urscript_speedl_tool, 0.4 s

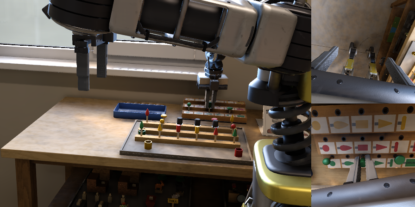R 230 444 1523, -2 100 10, 100 1 8, 12. L -121 188 813, 0 100 0, 16 0 99, 110. Base. Camera 502, 1 28 96, 100 -4 0

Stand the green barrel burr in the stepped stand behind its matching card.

speedl(in_tool([0.000, 0.000, 0.002, -0.02, 0.00, 0.00]), a=5) # right
rq_move(193) # right
speedl(in_tool([0.000, 0.000, 0.000, 0.00, 0.00, 0.00]), a=5) # left
rq_move(0) # left
set_base([0.000, 0.000, 0.000])
